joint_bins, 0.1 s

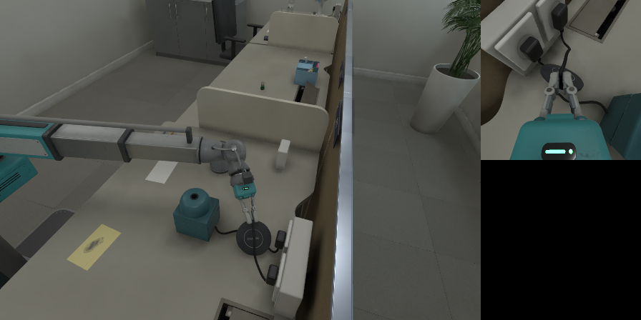R joints 77 190 190 -55 -71 -101, 108 -936 97, -68 -50 -54, -58 82 -2, 5. Torso joints 507. Camera -314 -1021 697, 72 21 -67, 31 -95 3

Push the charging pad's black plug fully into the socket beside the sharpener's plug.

128 130 130 127 125 130 1 128
